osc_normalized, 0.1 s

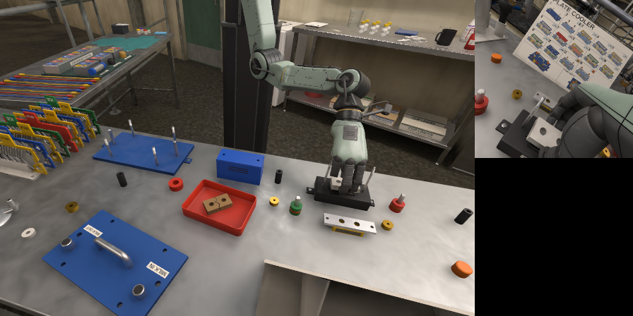R 543 390 64, 7 6 -100, 100 -5 7, 36, tips 20 26 149, 31 81 150, 9 82 150, -13 50 70. Camera 1079 192 518, -77 -16 -62, -21 98 2

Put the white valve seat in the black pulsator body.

[-0.002, -0.001, -0.005, 0.000, 0.000, 0.000, 0.63, 0.000, 0.000, 0.000, 0.000, 0.000, 0.000, 0.000, 0.000, 0.000, 0.000, 0.000, 0.000]
